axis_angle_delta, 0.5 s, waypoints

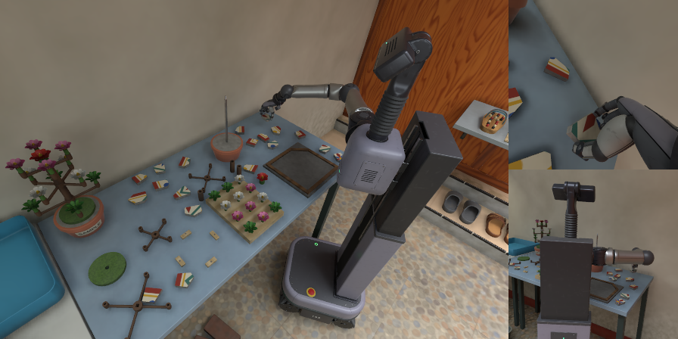R 502 -468 63, -1 0 -100, 95 -31 0, 30, tips 13 11 104, 13 70 105, 5 37 57, -9 34 51. Base. Camera 282 779 867, 15 -70 -69, -97 -26 5

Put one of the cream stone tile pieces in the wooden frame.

position: -5.0 7.0 0.0; rotation: 0.01 -0.01 1.00 43.3; gripper: 1.5; thumb: 0.1 1.5 -0.3; index: 0.1 -1.4 -0.2; middle: 0.0 0.1 -0.4; ring: 0.0 0.1 -0.4
base: 0.0 0.0 0.0
